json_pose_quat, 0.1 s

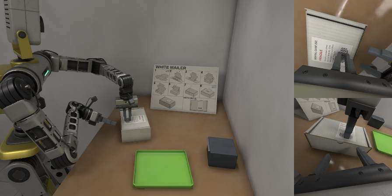R 372 40 66, 88 -6 -47, 14 -91 39, 82. L 455 30 85, 1 0 -100, -100 7 -1, 13. Base. Camera 336 -946 641, 21 89 -41, 97 -23 -1
{"right": {"position": [0.372, 0.040, 0.066], "rotation": [0.135, 0.841, 0.164, 0.497], "gripper": 0.082}, "left": {"position": [0.455, 0.030, 0.085], "rotation": [0.003, -0.682, 0.731, -0.001], "gripper": 0.013}, "base": [0.000, 0.000, 0.000]}

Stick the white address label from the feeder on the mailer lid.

{"right": {"position": [0.378, 0.048, 0.059], "rotation": [0.069, 0.877, 0.069, 0.470], "gripper": 0.086}, "left": {"position": [0.456, 0.033, 0.099], "rotation": [0.002, -0.682, 0.731, 0.001]}}
